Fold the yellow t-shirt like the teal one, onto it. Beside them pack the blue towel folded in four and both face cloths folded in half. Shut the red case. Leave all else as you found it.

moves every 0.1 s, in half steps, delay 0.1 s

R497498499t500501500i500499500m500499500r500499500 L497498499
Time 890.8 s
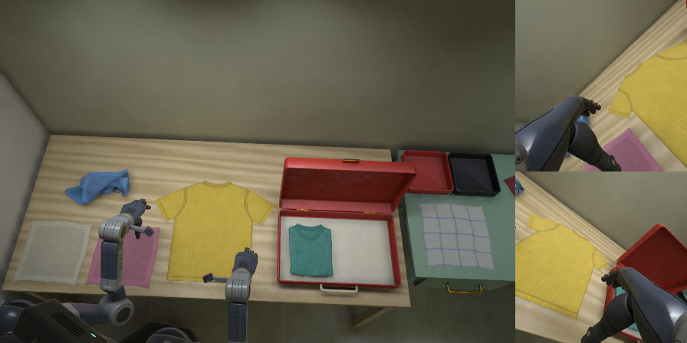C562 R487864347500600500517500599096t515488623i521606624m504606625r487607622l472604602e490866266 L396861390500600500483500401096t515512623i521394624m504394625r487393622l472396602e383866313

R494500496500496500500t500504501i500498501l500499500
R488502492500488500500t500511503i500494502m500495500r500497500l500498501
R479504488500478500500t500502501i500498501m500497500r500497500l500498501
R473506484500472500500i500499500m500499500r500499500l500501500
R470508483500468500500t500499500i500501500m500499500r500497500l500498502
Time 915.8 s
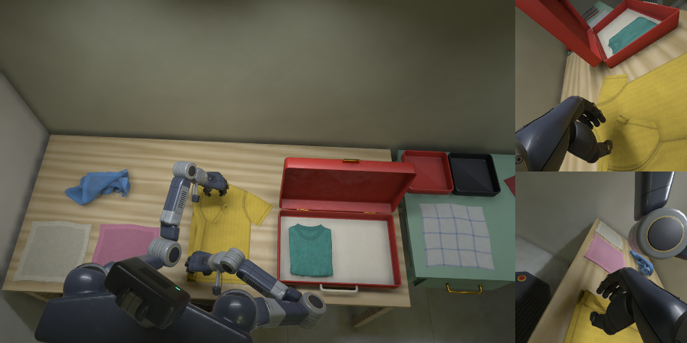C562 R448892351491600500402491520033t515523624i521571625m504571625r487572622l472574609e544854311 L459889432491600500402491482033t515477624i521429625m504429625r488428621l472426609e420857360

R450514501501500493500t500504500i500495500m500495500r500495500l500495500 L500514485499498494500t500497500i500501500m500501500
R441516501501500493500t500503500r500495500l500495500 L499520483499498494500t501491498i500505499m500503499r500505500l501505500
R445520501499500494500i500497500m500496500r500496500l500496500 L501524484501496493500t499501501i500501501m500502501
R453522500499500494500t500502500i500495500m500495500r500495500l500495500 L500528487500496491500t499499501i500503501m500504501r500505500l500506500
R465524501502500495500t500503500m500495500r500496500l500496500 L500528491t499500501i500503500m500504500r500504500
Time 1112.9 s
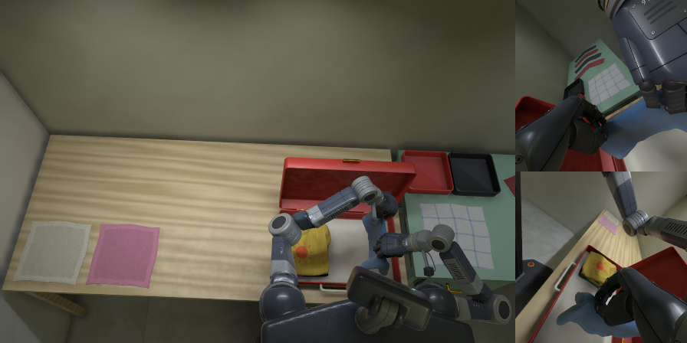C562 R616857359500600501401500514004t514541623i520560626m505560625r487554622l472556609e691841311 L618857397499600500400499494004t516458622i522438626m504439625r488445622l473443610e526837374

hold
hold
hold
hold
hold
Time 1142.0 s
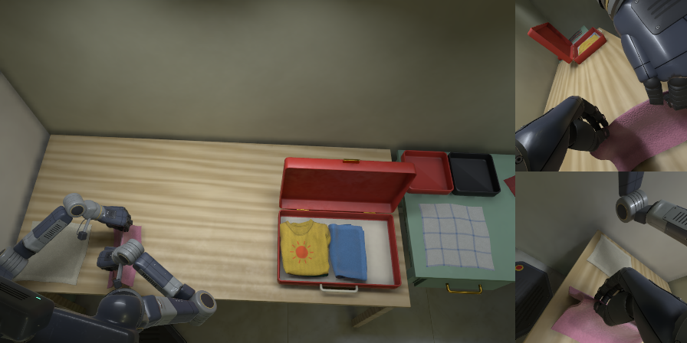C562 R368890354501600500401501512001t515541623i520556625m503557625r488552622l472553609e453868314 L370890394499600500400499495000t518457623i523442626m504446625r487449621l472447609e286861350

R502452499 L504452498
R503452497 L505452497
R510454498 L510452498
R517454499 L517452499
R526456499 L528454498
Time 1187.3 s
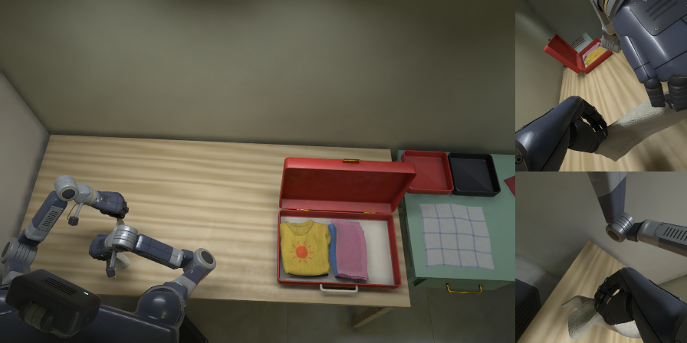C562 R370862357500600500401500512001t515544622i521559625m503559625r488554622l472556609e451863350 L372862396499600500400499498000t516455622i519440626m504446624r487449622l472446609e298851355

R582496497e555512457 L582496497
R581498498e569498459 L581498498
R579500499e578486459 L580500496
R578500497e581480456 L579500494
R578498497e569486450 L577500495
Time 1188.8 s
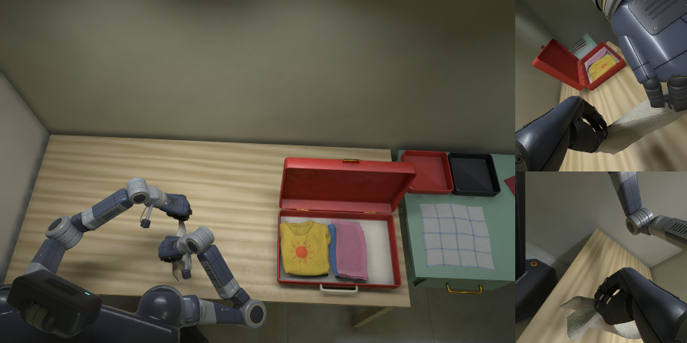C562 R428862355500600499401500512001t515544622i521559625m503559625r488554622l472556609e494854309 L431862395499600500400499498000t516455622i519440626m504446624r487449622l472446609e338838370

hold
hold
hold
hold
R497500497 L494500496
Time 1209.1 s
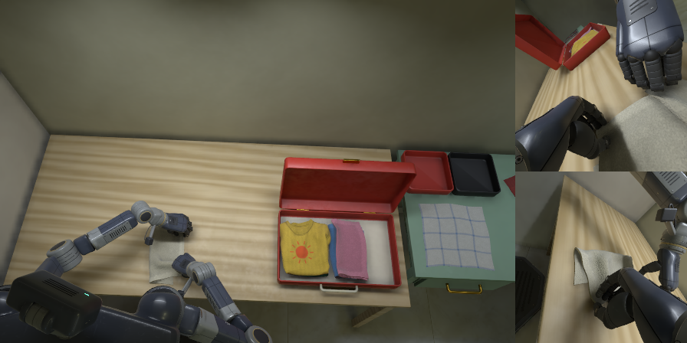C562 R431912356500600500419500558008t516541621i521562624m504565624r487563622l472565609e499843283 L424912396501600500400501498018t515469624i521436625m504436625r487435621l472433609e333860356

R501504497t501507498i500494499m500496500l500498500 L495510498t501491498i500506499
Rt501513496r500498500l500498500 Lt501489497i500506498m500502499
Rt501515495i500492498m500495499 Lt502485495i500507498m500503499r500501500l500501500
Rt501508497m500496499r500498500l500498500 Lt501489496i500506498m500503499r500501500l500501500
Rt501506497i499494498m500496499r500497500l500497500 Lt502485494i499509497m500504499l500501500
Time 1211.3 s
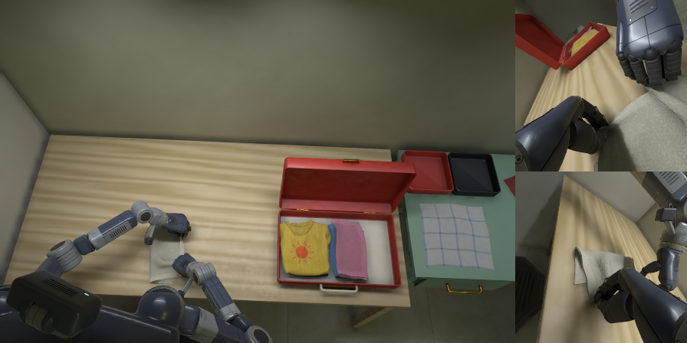C562 R431912356500600500419500559000t515551619i522556624m504554623r488554622l473556609e499843283 L423912396501600500400501498000t516458622i522443625m504444624r487446621l472444609e333860356

Rr500499500l500499500 Lt503475487
Lm501506498r500501500l500501500
Lt502474487
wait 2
Lm500506497
R502502499 L497504497i497518492l500501500
R502496499499498498500e510486513 L497500497
R498490496499494498500m500495498e516476521 L497492497
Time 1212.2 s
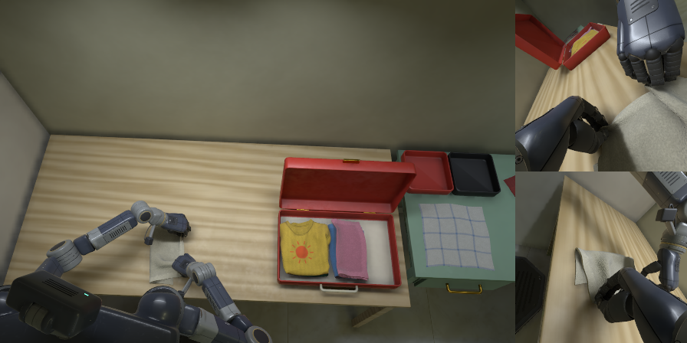C562 R431912355500600500419500558000t514551620i520556625m504554623r488552622l473555609e499843283 L423912396500600500400500498000t516457622i521443625m504445624r487448621l472447609e333860356

R493482494500492500500l500499500e517472523 L495482498
R490476493502492499500e516472521 L493476499
R488474492502494499500t504518490r500499500e515474522 L493474499
R486476493500494500500e517474523 L493474499
R486476493500492500500e514474526 L493472499
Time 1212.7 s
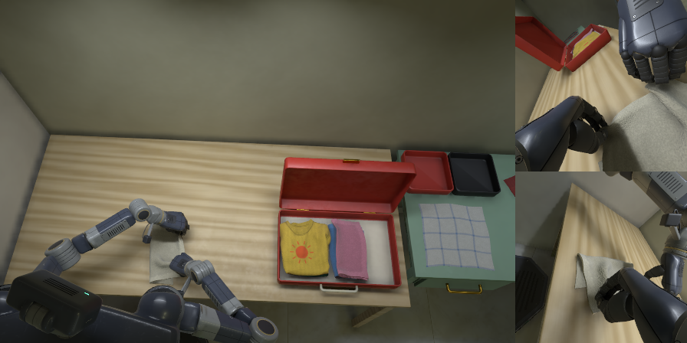C562 R429907354501600500415501553000t514551619i520557625m504553623r488552622l472554609e503836288 L422907396500600500400500498000t515457622i520442625m504445624r487448621l472447609e331859357

R489480494500492500500t501493505i501496501m500499502r500495500l500495500e510480522 L494478501
R491490495e505492511
R497498497i501494499m500497501 L497498497
Rt501506498i500491497m500497499r500503499l500503500
Rl500504500
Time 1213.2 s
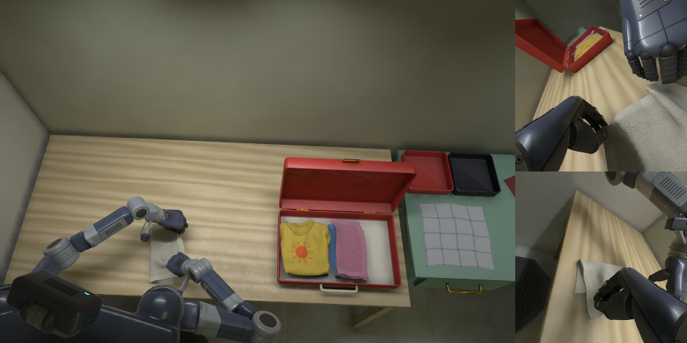C562 R427903354501600500413501549000t515545624i521554626m504552625r487547622l472549609e506832292 L421904396500600500400500498000t515457622i520442625m504445624r487448621l472447609e330858358

Rt501504498i499495498m500499499 L499498498
R497496499500496500500t501500500i499497499m500501500r500503501l500503500 L501500502
R497496499500490500500t501494500i500501499m500504500r500506501l500505500 L503500505
R500496500500486500500t500489500i500505499m500507500r500508500l500507500 L503502507
R500496500500484500500t501492501i500504500m500505500r500505500 L504502509
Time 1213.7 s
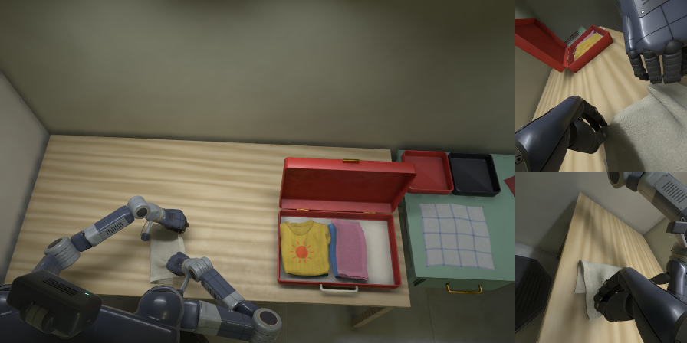C562 R427903354501600500411501546000t514544624i521554626m504553625r487553622l472555609e506831294 L422904397500600500400500498000t515457622i520442625m504445624r487448621l472447609e331858358

R498496501500484500500t500491501i500507500m500506500r500506500l500507500 L503502512
R498496501501484502500t500494500i500506500m500505500r500506500l500506500 L505500511
R498498501500484500500t500494500i500505500m500505500r500506500l500506500 L504500509502498499500
R498500501500484500500t500496500i500504500m500504500r500504500l500504500 L502500510
R498500501500484500500t500497500 L501500513
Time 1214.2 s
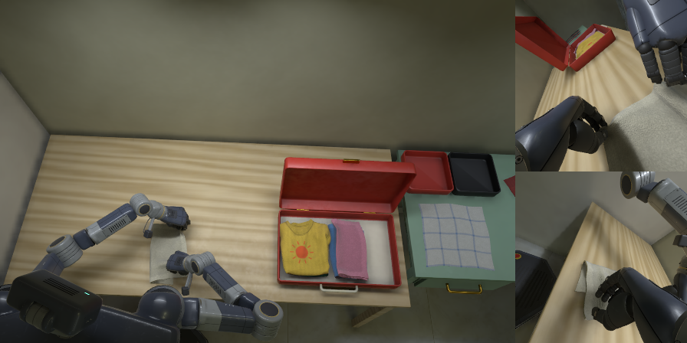C562 R427902354500600500405500531018t515530624i521563625m504563625r487564622l472566609e507828299 L424905401500600500400500498000t515457622i520442625m504445624r487448621l472447609e333856359

R498500501500484500500t500497500i500503500m501503500r500503500l500503500 L503500512
R496502502500484500500r500502500e501498522 L502500510
R496502502502488499500t500498500m500502500r500502500 L502500508
R497502499502490499500 L501500506
R497502499500492500500 L499498503
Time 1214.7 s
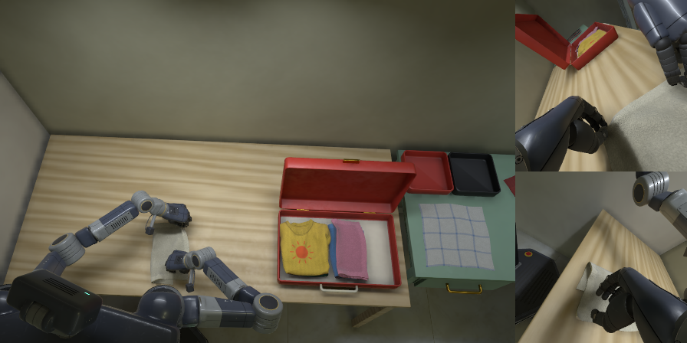C562 R427903355500600500402500518025t515527624i521567625m504567625r487568622l472570609e507827304 L425905404500600500400500498000t515457622i520442625m504445624r487448621l472447609e336855360

L498498501
hold
hold
R499504498
R499508498
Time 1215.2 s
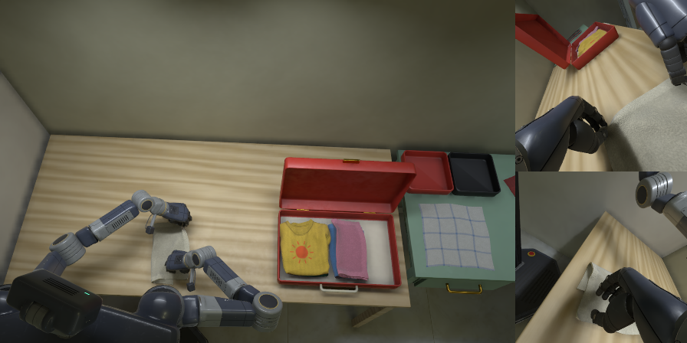C562 R427903355500600500401500515025t514527624i521567625m504567625r487568622l472570609e507828305 L425905405500600500400500498000t515457622i520442625m504445624r487448621l472447609e336854361

R499512498500498500500
R499514498
R499516498500498500500
R499516498
R499514498500498500500
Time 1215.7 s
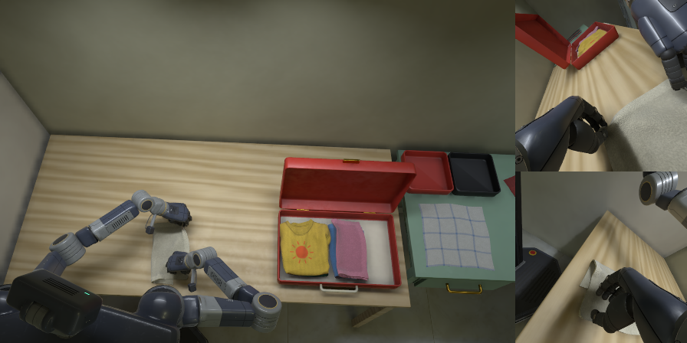C562 R427907355500600500401500514025t514527624i521567625m504567625r487568622l472570609e507830305 L425905405500600500400500498000t515457622i520442625m504445624r487448621l472447609e336854361

R499512498
R499510498
R499506498502498499500
hold
R499500498500500500500
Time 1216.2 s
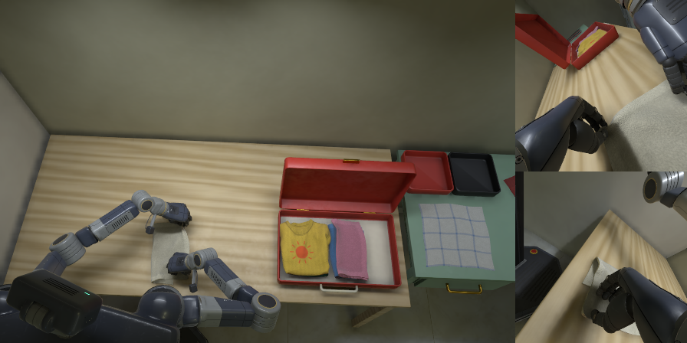C562 R428910355500600500401500512025t514527624i521567625m504567625r487568622l472570609e506832306 L425905405500600500400500498000t515457622i520442625m504445624r487448621l472447609e336854361

hold
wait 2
R497500497
R497502497
R499502498
R499502498
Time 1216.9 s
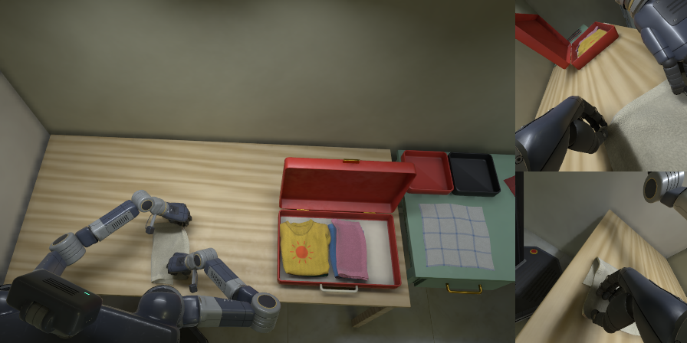C562 R428911355500600500401500512025t514527624i521567625m504567625r487568622l472570609e506832306 L425905405500600500400500498000t515457622i520442625m504445624r487448621l472447609e336854361

R499502498
R499504498
R499504498
hold
R499502498
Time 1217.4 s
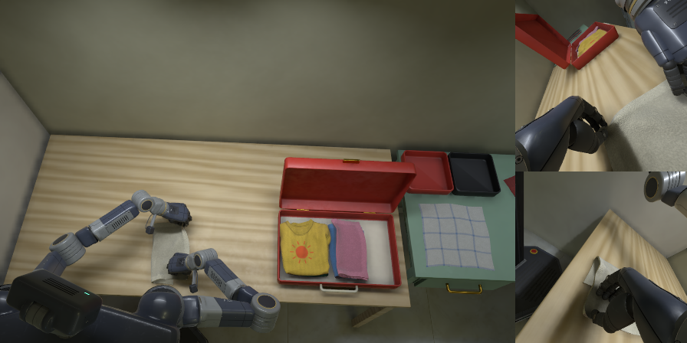C562 R428912355500600500401500512026t514527624i521567625m504567625r487568622l472570609e506833305 L425905405500600500400500498000t515457622i520442625m504445624r487448621l472447609e336854361

Rt501500500
R499502498
Ri500501500
R499504498
Rt501499501
R499502498m500500501
hold
Rt501501500i500499500m500499500r500498500l500498500
Rt501506499i500498500r500494500l500494500
Rt501511497i500496499m500498499
Rt501512497i500495499m500497499
Rt501509497i500495499
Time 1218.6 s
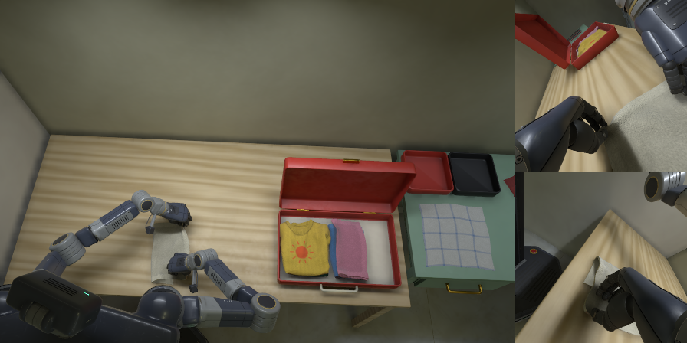C562 R428912355500600500401500512019t515532624i521566625m504566625r487563622l472565609e506833305 L425905405500600500400500498000t515457622i520442625m504445624r487448621l472447609e337854361

R499502498t501510497i500494499m500496499r500499500
Rt501511496i500493498m500496499l501499500
R499502498t501513495i499492498m500496499r500498500
Rt501510496m500496499r500498500l500498500
R499504498t501507498m500497500r500498500
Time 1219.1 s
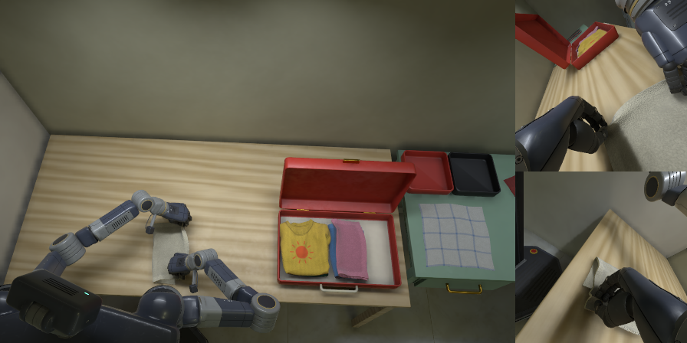C562 R428912355500600500401500512002t516543620i521560624m504561624r487561622l473563609e506833305 L425905405500600500400500498000t515457622i520442625m504445624r487448621l472447609e336854361

Rt501509497i500493498m501496500r500498500l500498500
R499502498t501510496m501496499r500498500l500498500
Rt501513494i500491497m500495498r500498500l500498500
Rt502515494i500489497m500494498
Rt502518492i499488496
Rt502520490i499487495m501493497
Rt502521490i499485495m500492497r500499500l500499500
hold
Rr500499500l500498500
Rt503522489i500484494m501491497r500498500
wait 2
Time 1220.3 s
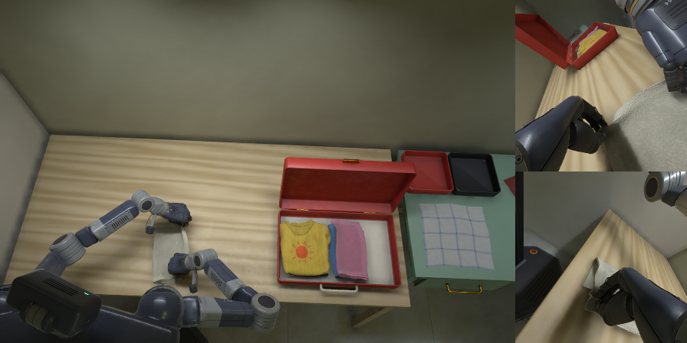C562 R427912355499600500401499512001t516544621i520559625m504560625r487555622l472557609e506833305 L425905405500600500400500498000t515457622i520442625m504445624r487448621l472447609e337854361

Rt503523489l500499500
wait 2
Rm500490496r500499500
Rt503523488i499483493
Rm501490496
R499498498l500499500 L497494499
R499492498 L497490499
R497484497 L495486498
R494476496 L494484496
